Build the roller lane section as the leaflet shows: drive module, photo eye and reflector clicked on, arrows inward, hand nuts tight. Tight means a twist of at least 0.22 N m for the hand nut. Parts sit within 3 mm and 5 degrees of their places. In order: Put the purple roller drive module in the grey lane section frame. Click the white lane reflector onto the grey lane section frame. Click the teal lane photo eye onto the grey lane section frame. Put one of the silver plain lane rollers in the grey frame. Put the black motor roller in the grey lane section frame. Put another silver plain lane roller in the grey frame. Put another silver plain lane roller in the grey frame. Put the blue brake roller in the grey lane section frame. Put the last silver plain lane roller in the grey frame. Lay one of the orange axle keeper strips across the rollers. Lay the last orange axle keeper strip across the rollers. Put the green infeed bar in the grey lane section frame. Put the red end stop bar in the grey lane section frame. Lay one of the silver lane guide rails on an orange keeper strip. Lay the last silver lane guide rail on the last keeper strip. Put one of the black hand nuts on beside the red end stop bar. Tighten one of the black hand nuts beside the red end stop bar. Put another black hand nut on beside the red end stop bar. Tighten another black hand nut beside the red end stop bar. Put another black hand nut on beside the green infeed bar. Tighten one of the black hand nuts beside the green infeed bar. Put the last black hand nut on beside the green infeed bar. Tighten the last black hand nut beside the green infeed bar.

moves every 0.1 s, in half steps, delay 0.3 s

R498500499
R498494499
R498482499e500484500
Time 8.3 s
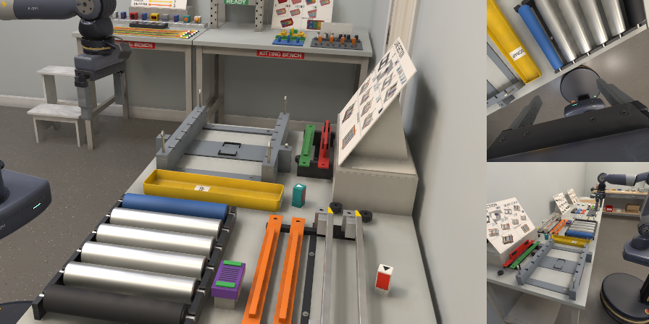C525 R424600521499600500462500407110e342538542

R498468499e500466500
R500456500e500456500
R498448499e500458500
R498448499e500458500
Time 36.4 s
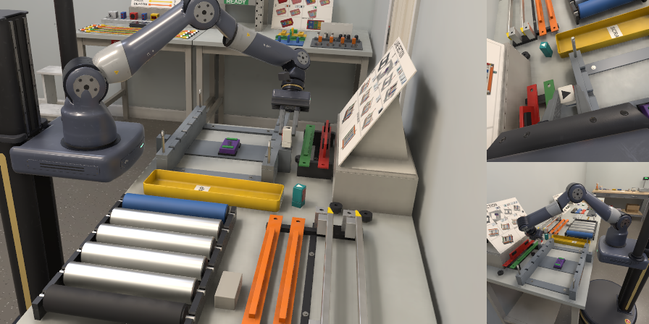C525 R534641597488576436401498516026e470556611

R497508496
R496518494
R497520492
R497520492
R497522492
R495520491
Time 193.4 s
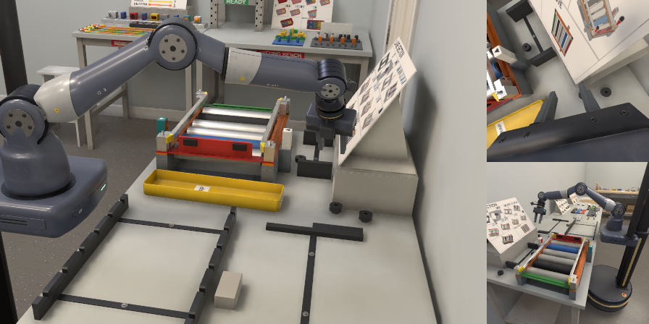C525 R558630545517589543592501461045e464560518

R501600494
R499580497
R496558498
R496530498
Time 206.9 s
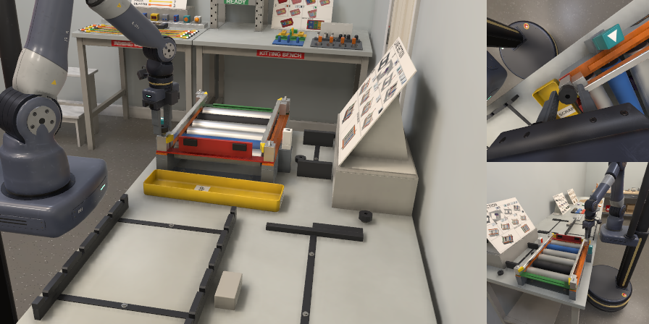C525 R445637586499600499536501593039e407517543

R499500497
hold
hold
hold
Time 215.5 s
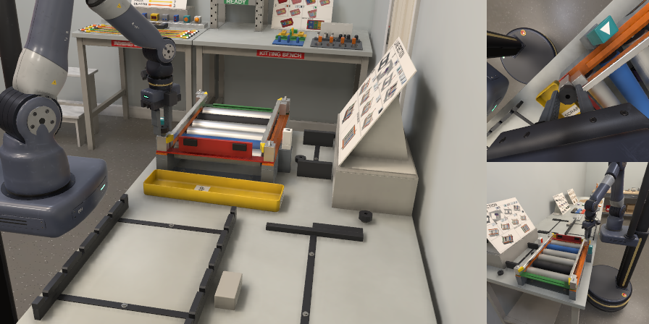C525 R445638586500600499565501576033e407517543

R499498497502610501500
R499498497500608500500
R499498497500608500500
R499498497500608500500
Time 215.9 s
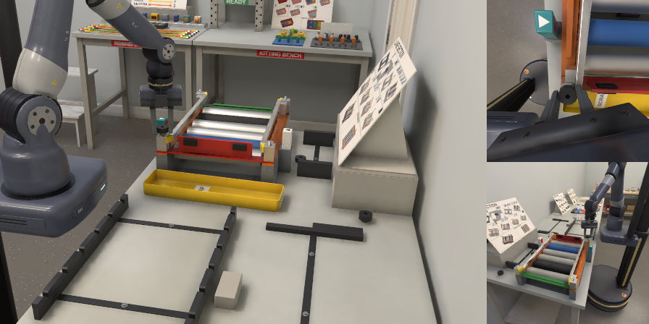C525 R445638586500600500600500506033e407517543

R499498497500608500500
R499498497502608501500
R499498497502606501500
R499498497502608501500
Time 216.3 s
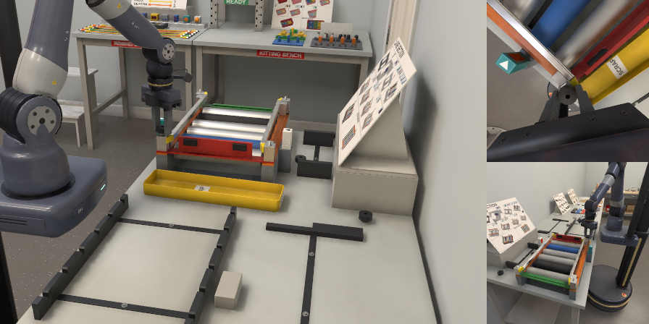C525 R445638586500600499573500432033e407517543

R499498497502610501500
R499498497502610501500
R499498497502608501500
R499498497502606501500
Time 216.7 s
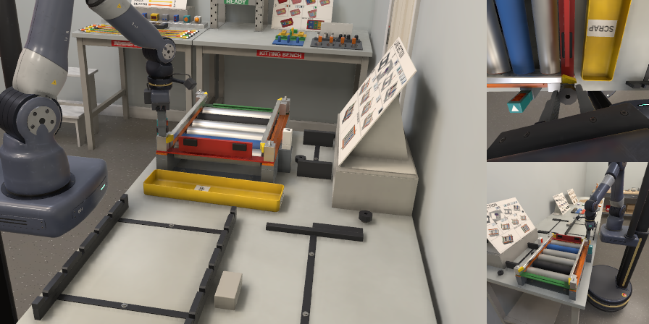C525 R445638586500600499512499401033e407517543

R499498497502608501500
R499498497500608500500
R499498497500608500500
R499498497500608500500
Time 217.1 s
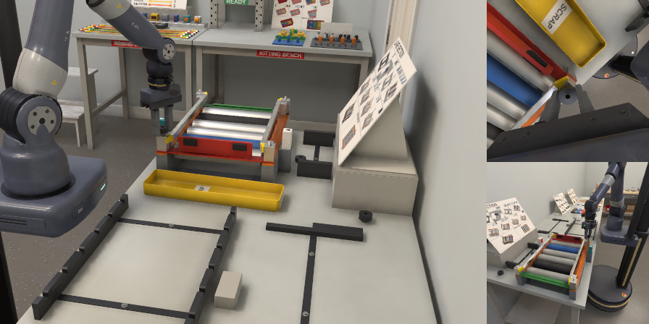C525 R445638586499600499429499430033e407517543

R499498497500610500500
R499498497500600500500
R499498497500564500500
R499498497500522500500
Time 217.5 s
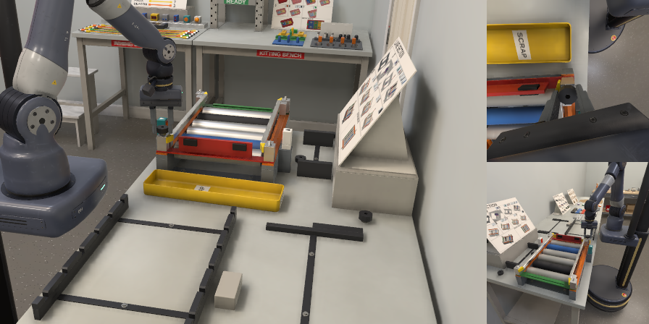C525 R445638586499600499400499504033e407517543

hold
hold
R499498497500488500510
R499498497500470500506
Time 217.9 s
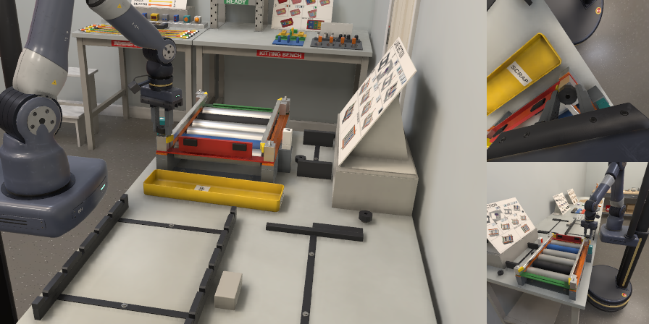C525 R445638586499600499413500550033e407517543

R499498497500438500500
R499500497500408500500
R500500500500394500500
R500498500502392501500
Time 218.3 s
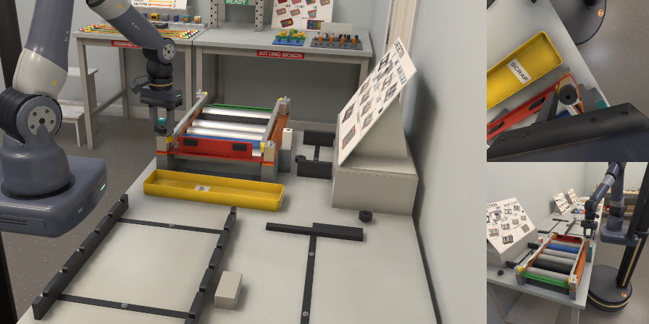C525 R445638586499600499409500541042e407517543

R499498497502392501500
R499498497500392500500
R499500497501392498500
R499500497500392500500
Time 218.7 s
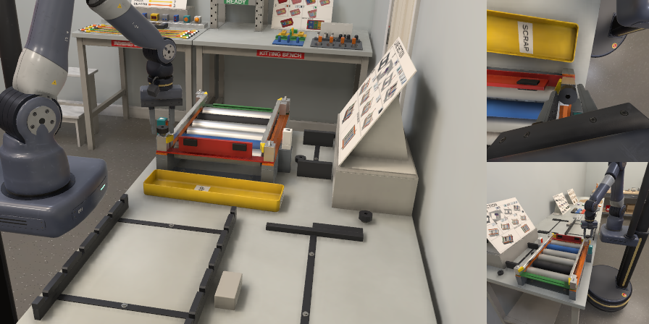C525 R445638586499600499405499469039e407517543

R499498497500390500500
R500498500500392500500
R499498497500392500500
R499500497500392500500
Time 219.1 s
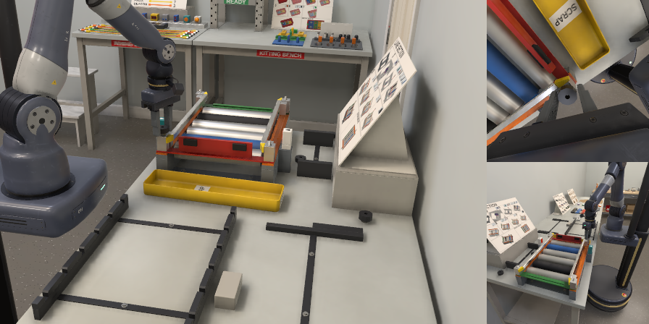C525 R445638586499600499457499410039e407517543

R499500497502392501500
R499500497502392501500
R499498497500392500500
R501498498501392498500
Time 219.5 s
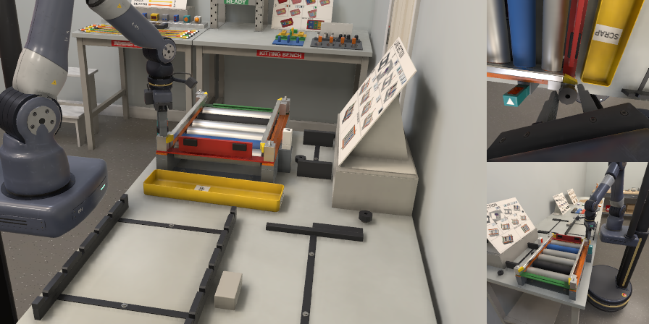C525 R445638586499600499536500407039e407517543

R501498498501392498500
R499498497500392500500
R498498499500390500500
R498500499500390500500
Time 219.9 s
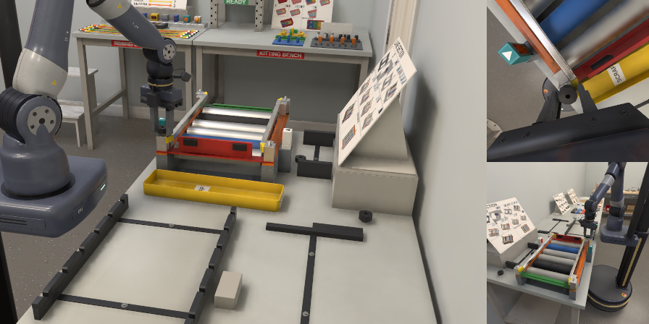C525 R445638586499600499588501452039e407517543

R499500497501392498500
R499500497501392498500
R499498497500390500500
R499498497500390500500
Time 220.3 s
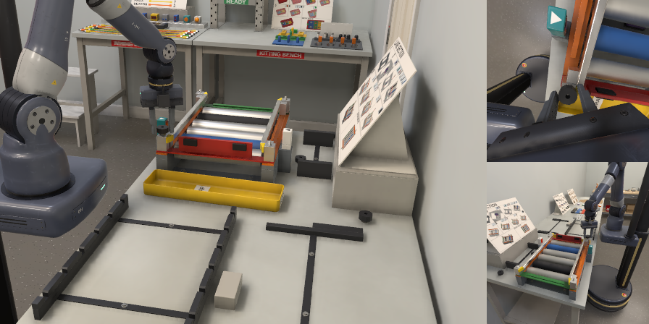C525 R445638586499600499592501540039e407517543

R499498497500392500500
R499498497500400500500
R501500498500436500500
R501500498
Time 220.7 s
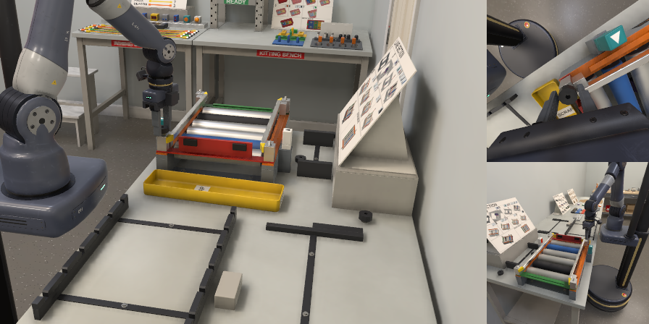C525 R445638586499600499533501594039e407517543

hold
hold
R499498497500512500461
R499498497500528500500
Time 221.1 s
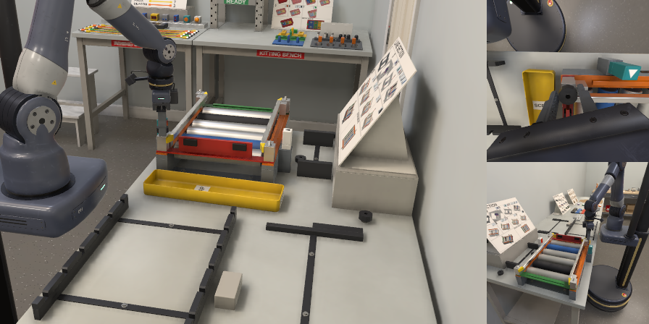C525 R445638586499600499486501599039e407517543

R499500497500560500500
R499500497500592500500
R499500497500608500500
R499500497500608500500
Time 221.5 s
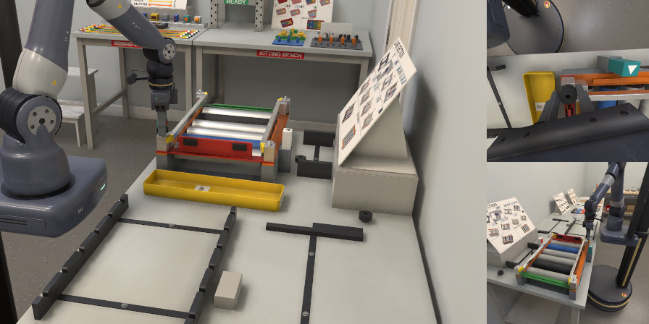C525 R445638586499600499496501600033e407517543

R499500497500608500500
R499500497500608500500
R499500497500608500500
R499500497500608500500
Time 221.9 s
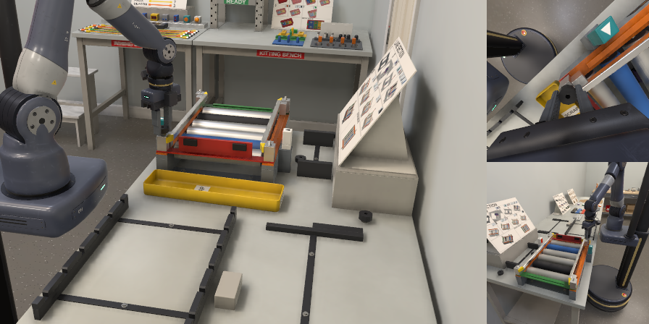C525 R445638586499600499556501583032e407517543

R499500497500610500500
R499500497500608500500
R499500497500606500500
R499500497500606500500
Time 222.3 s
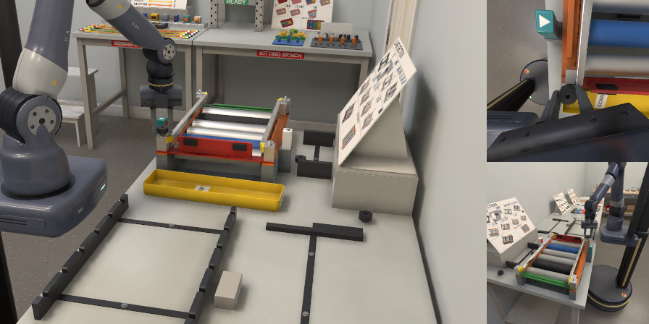C525 R445638586499600500599501517032e407517543

R499500497500610500500
R499500497500608500500
R499500497499608502500
R499500497499608502500
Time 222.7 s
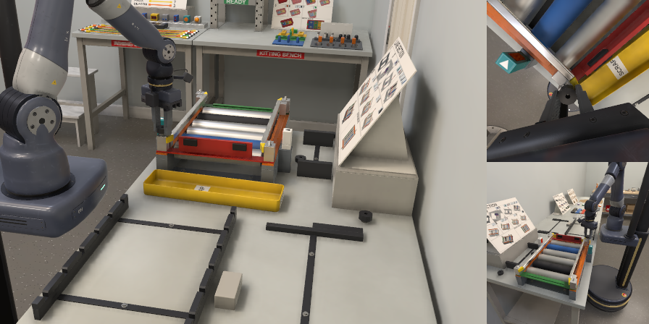C525 R445638586500600500573500432032e407517543

R499500497500608500500
R499500497500608500500
R499500497500610500500
R499500497500610500500
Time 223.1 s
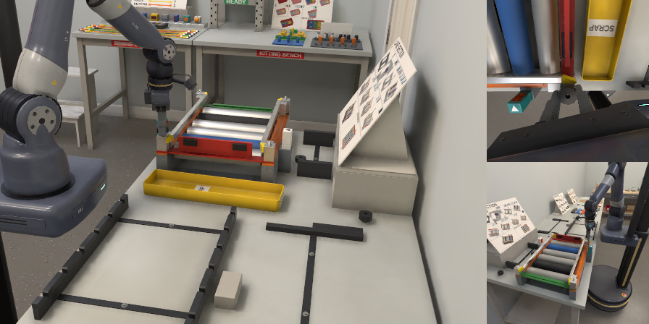C525 R445638586499600499512500401032e407517543

R499500497500608500500
R499500497500608500500
R499500497500608500500
R499500497500606500500
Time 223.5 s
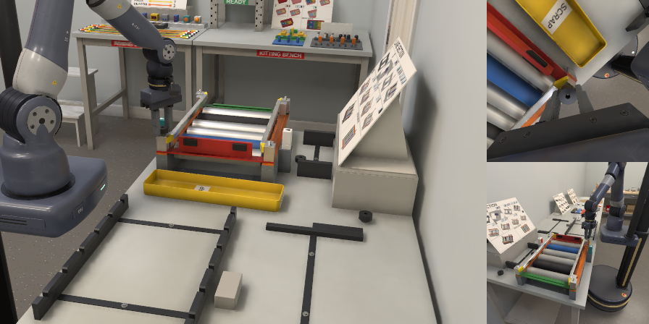C525 R445638586499600500428499430031e407517543

R499500497499608502500
R499500497499602502500
R499500497500564500500
R499500497500522500500
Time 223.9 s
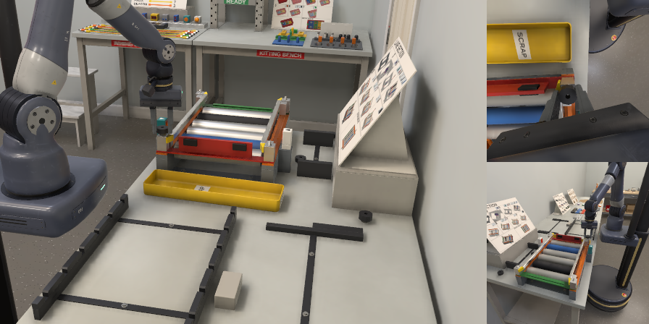C525 R445638586500600500400500493031e407517543

hold
hold
R499500497500488500510
R499500497500472500508
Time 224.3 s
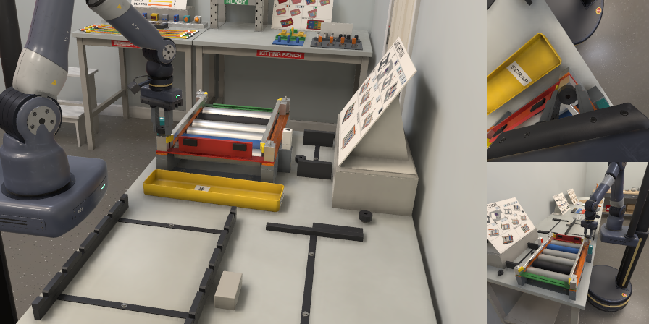C525 R445638586500600500413500549031e407517543

R499500497500440500500
R500498500500408500500
R500498500500394500500
R499498497500392500500
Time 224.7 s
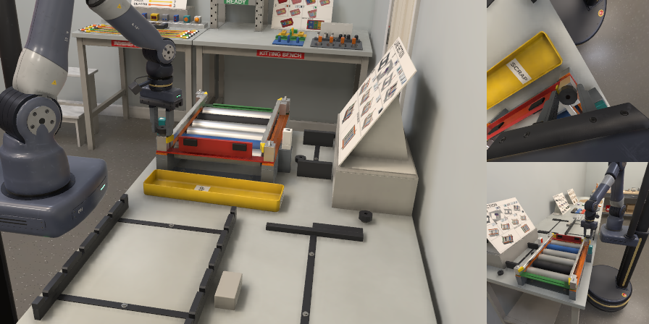C525 R445638586499600499409500541039e407517543

R499498497502390501500
R499498497502392501500
R501500498500392500500
R501500498501392498500
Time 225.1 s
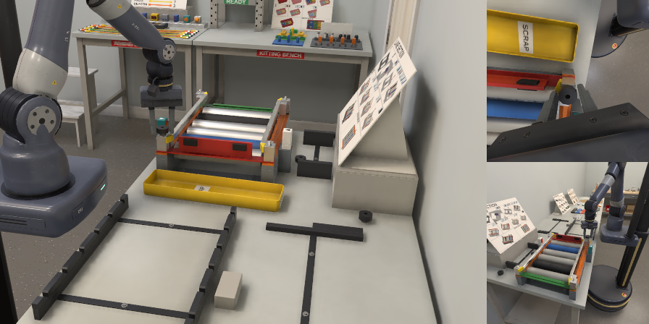C525 R445638586499600499405499468039e407517543

R498498499500392500500
R499498497500392500500
R499500497500390500500
R499500497500390500500
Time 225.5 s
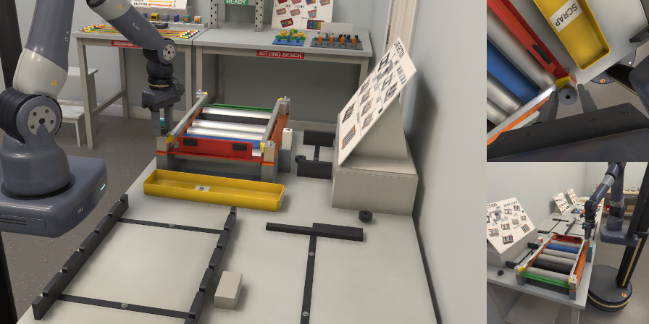C525 R445638586499600500458499409039e407517543

R499498497500392500500
R499498497500390500500
R499498497500394500500
R498500499502392501500
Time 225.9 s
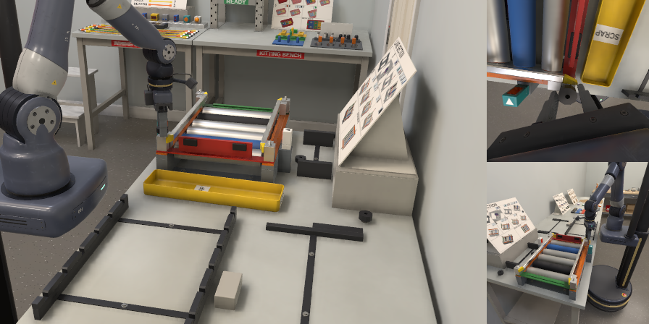C525 R445638586499600499537500407039e407517543

R500500500502390501500
R501500498501390498500
R499498497501392498500
R499498497500392500500
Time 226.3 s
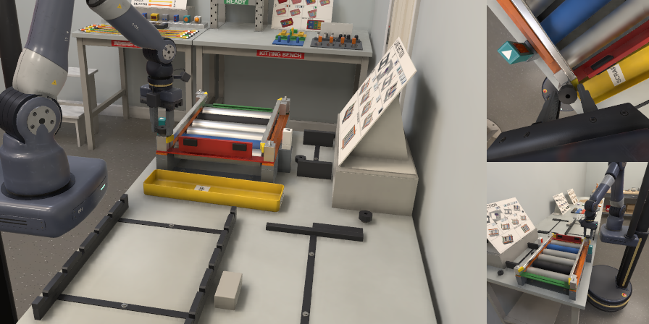C525 R445638586499600499588500453039e407517543

R499498497500392500500
R499500497500390500500
R499498497501390498500
R501498498501390498500
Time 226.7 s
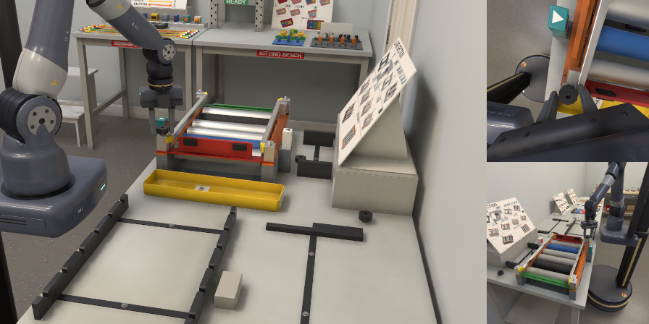C525 R445638586499600500591501542039e407517543

R499498497500392500500
R499500497500398500500
R499500497500436500500
R499500497500476500500
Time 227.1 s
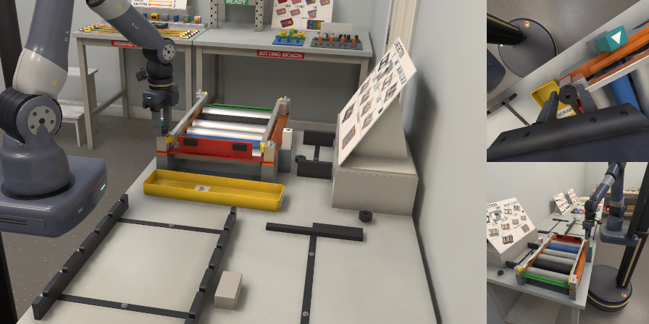C525 R445638586500600500532501595039e407517543

hold
hold
R499498497500514500461
R499498497500530500500
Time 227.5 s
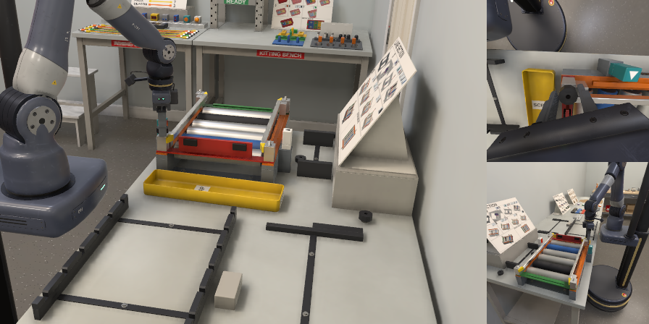C525 R445638586499600499483501599039e407517543

R501498498500558500500
R499498497500586500500
R499498497500600500500
R499498497500604500500
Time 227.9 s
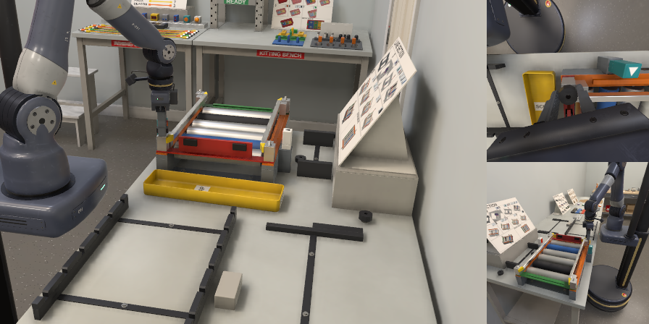C525 R445638586499600499494501600032e407517543

R499498497500600500500
R499498497500604500500
R499498497500602500500
R499498497500604500500
